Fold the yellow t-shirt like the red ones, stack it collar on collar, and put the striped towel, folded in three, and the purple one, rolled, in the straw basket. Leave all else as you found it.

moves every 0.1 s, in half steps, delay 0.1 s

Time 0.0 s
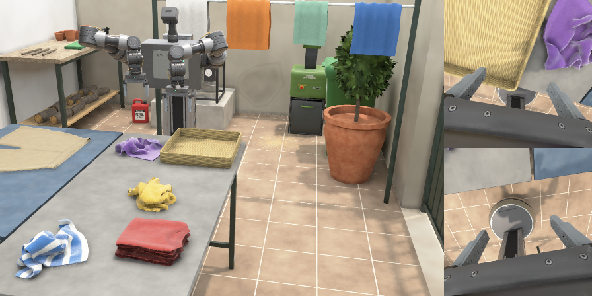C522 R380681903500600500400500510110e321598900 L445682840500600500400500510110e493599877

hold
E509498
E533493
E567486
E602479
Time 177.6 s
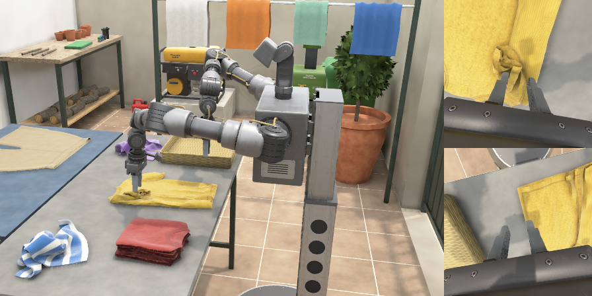C522 R485697731499600491483491402030e492608795 L416719685495600501482500402034e449627636

L502540502
L500528500
L500518498
L500506498500500500497
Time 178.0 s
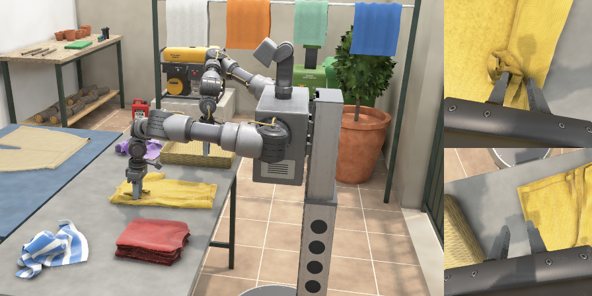C522 R485697731499600491483491402030e492608795 L416726686495600501482500402034e449632637

L502502500500500500509
L500498500500500500490
L500500500500500500490
L500500500500500500490
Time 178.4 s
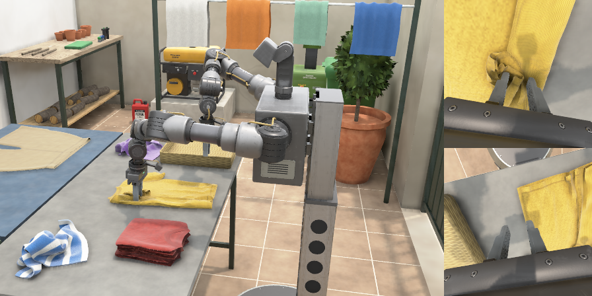C522 R485697731499600491483491402030e492608795 L416727686495600501482500402033e449632637

L500500500500500500490
L500498500500500500494
hold
hold
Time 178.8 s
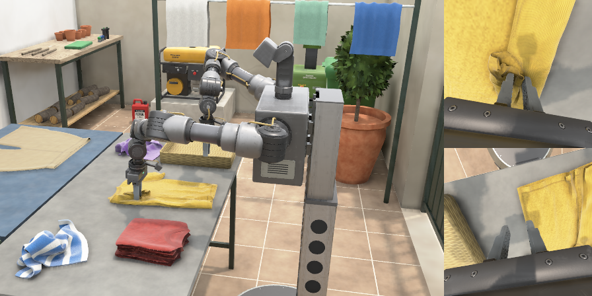C522 R485697731499600491483491402030e492608795 L416727686495600501482500402015e449632637

hold
L500500498500500500493
L500500500500500500493
L500500500500500500495
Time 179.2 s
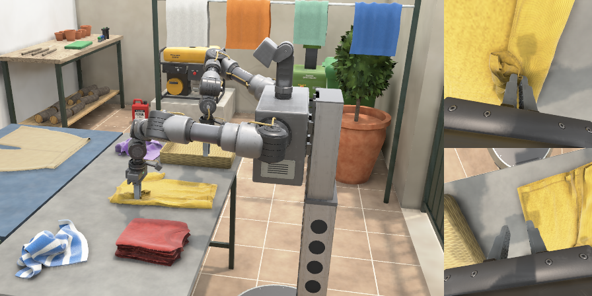C522 R485697731499600491483491402030e492608795 L416727686495600501482500402006e449632637

hold
hold
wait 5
L500496500
L500490500498500502500
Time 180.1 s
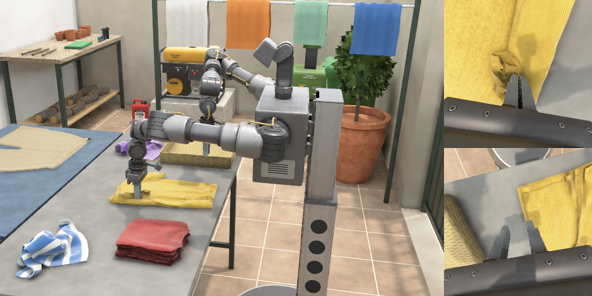C522 R485697731499600491483491402030e492608795 L416727686495600501482500402003e449632637

L500478502
L499470506497500505500
L498468511497500505500
L497472517495500507500
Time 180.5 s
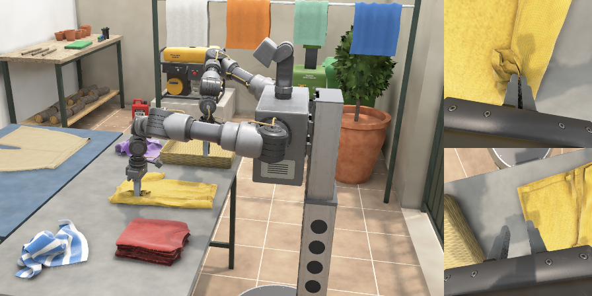C522 R485697731499600491483491402030e492608795 L416722686493600500482498402003e450628638

L494478523495498509500
L495486529494500511500
L494490534494500511500
L492492538494500511500
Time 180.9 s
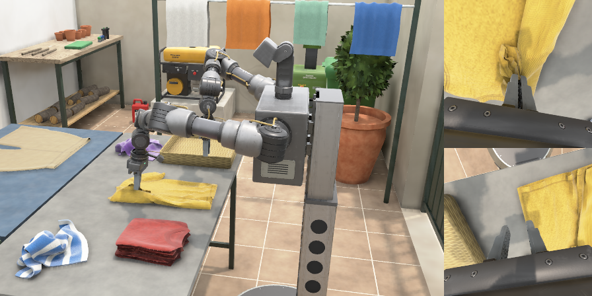C522 R485697731499600491483491402030e492608795 L415718692487599496483494402003e453627646

L495496540496500511500
L498502535498500511500
L499512531500500510500
L499520529501500508500
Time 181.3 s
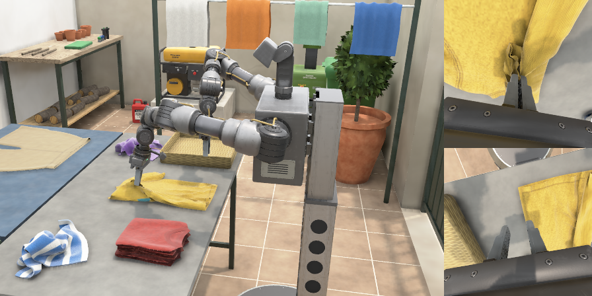C522 R485697732499600491483491402030e492608795 L414718699479598493484490402003e457628655

L501526526501500506500
L502526522501500506500
L503522516
L499514508
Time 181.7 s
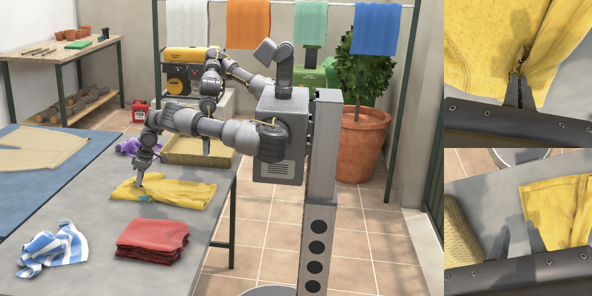C522 R485697731499600491483491402030e492608795 L414723704475597494484490402003e459633659

L498506502500500502500
hold
hold
hold
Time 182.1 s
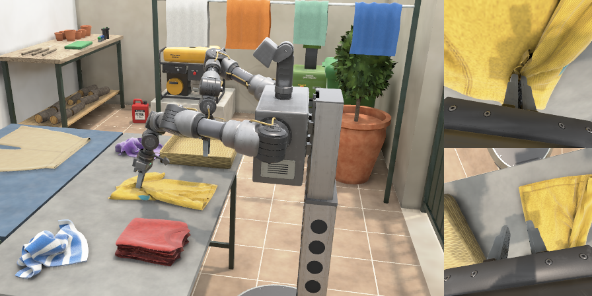C522 R485697731499600491483491402030e492608795 L414724705474596494484490402003e459634660

L502496498500500498500
L501490496
L500482490501500496500e491478485
L499478484503500493500e491472481
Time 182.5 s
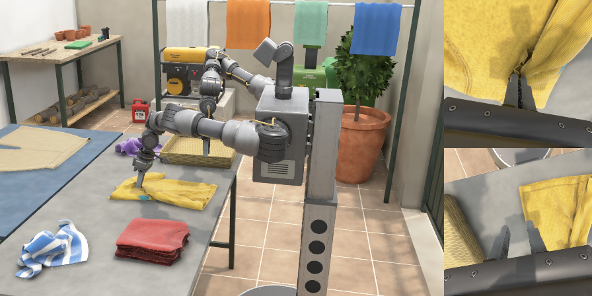C522 R485697731499600491483491402030e492608795 L414722704476597494484490402003e459632659

L498474476503500491500e487472474
Re501492496 L497474474503500491500e486478468
L497478472503502491500
L499482470503502491500
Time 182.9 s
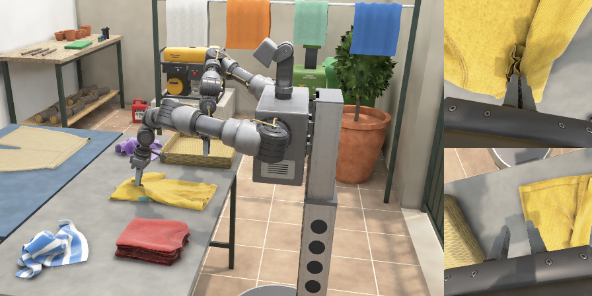C522 R485697731499600491483491402030e493607794 L413717699481598496483493402003e456627652

L498486466503500493500
L496488464503500493500
L495492462505500491500
L495492462505500491500
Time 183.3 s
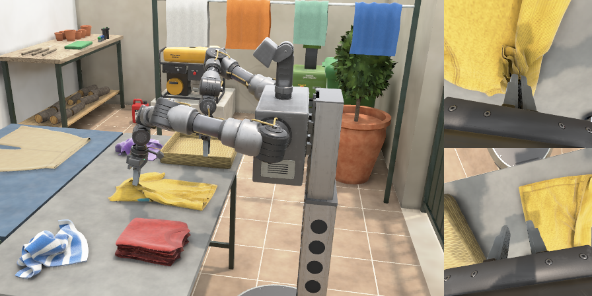C522 R485697731499600491483491402030e493607794 L413715692486599499482496402003e452624644

L495494460503500493500
L497494460503500493500
L497498460503500493500
L497502460501500494500
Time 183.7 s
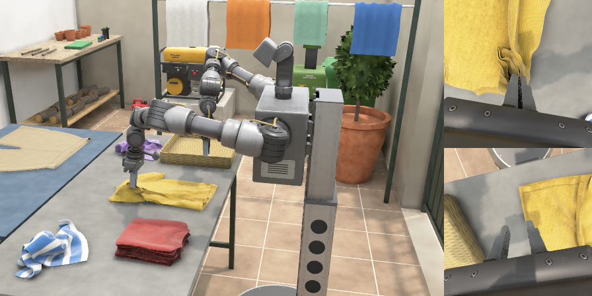C522 R485697731499600491483491402030e493607794 L412714684491600501482500402003e449623634

L497508458
L497512458499500496500
L496514468499500496500
L499514484499500496500
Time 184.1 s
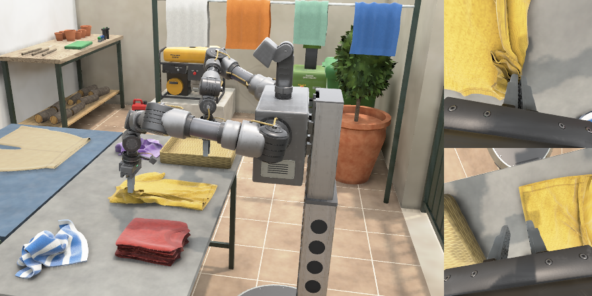C522 R485697731499600491483491402030e493607794 L411716676494600501482500402003e448624628

L502512510496500499500
L505512530494500501500
L509512539494500501500
L508516535492500501500
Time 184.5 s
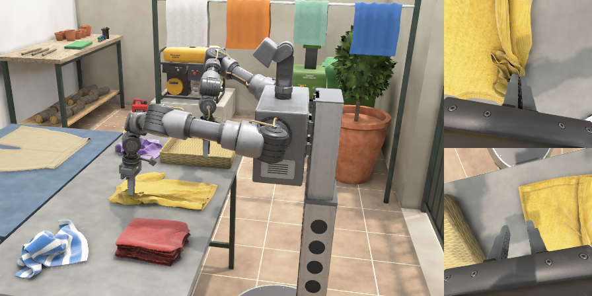C522 R485697731499600491483491402030e493607794 L412719680495600498482497402003e449626635

L505518528492500501500
L504520522494500503500
L502516514496500503500
L501510508496500501500
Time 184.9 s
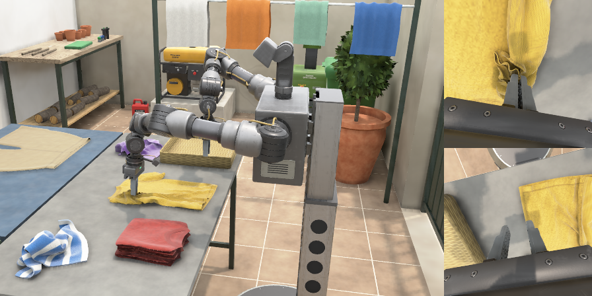C522 R485697731499600491483491402030e493607794 L413723685494600493482492402003e452630644

hold
hold
hold
hold
L500500500500500500521
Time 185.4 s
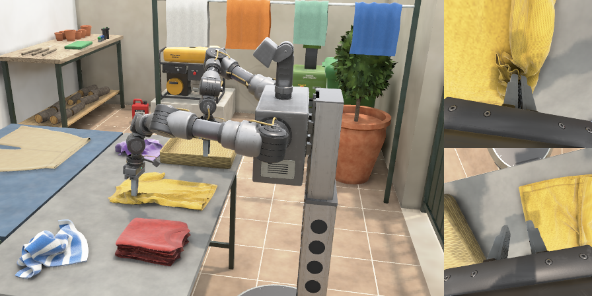C522 R485697731499600491483491402030e493607794 L413723685494599492482491402003e452630646

hold
hold
hold
hold
hold
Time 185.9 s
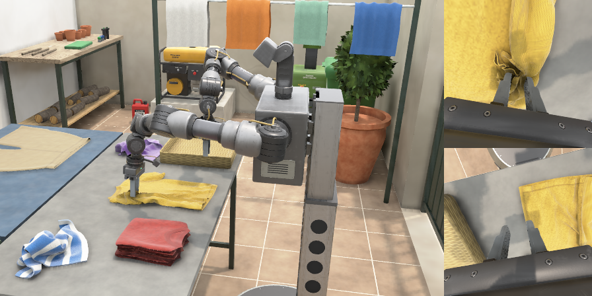C522 R485697731499600491483491402030e493607794 L413723685494599492482491402024e452630646

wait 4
L500496498502500500500
L500490498
L500482498504498499500
L502474500504498501500
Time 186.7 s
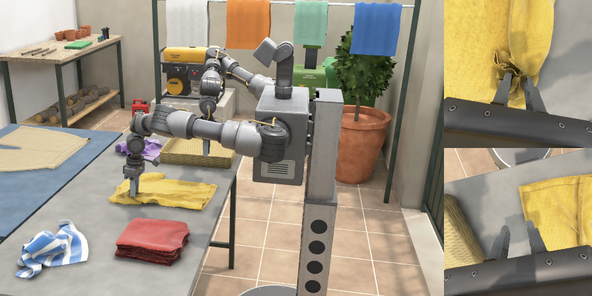C522 R485697731499600491483491402030e493607794 L413722685494600493482492402024e452629644

L500468500506500501500
L502466500506500499500
L503464504506500499500
L507464507506500499500
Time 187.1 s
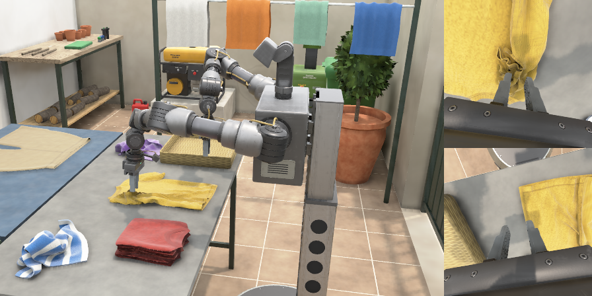C522 R485697731499600491483491402030e493607794 L413715685494600497483496402024e451624640

L508468509506500499500
L510474508504500499500
L508482509
L505490507502500500500
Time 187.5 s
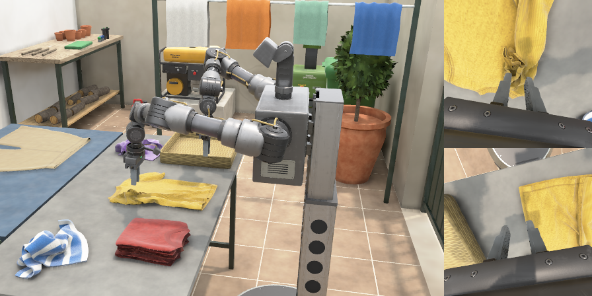C522 R485697731499600491483491402030e493607794 L415709687494600501483500401024e451620638

L503496504
L500498500
hold
hold
